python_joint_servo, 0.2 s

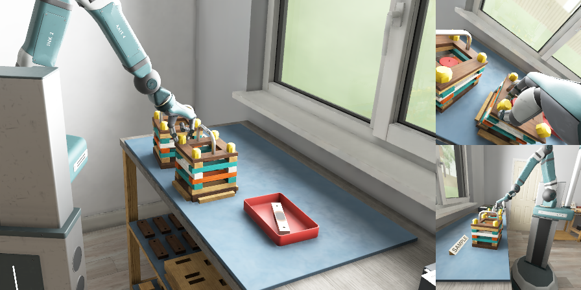R joints 57 12 140 -9 13, 314 -348 176, 13 5 -99, 39 -92 1, 11, tips 13 28 124, 16 65 125, 7 44 67. Torso joints 663. Base. Camera -1036 -507 714, 92 3 -38, 4 -100 3
arm.servo_j([0.992, 0.201, 2.435, -0.162, 0.224])
arm.gripper.move(0.011)
arm.move_thumb(0.013, 0.028, 0.124)
arm.move_index(0.016, 0.065, 0.125)
arm.move_middle(0.007, 0.044, 0.067)
torso.move(0.663)
base.move(0.000, 0.000, 0.000)

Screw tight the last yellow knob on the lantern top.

arm.servo_j([1.010, 0.205, 2.484, -0.260, 0.472])
arm.gripper.move(0.012)
arm.move_thumb(0.015, 0.027, 0.124)
arm.move_index(0.016, 0.067, 0.125)
arm.move_middle(0.006, 0.044, 0.069)
